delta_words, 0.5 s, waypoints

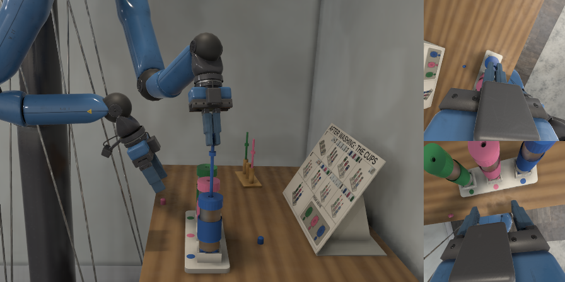R -124 412 1077, 48 88 6, 5 5 -100, 73. L 11 268 973, 10 91 -39, -97 0 -24, 7. Base. Camera 586, 1 27 96, 100 -3 0

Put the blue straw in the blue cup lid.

R right 0 L down 72 tipaway 0 close 7 B500500500
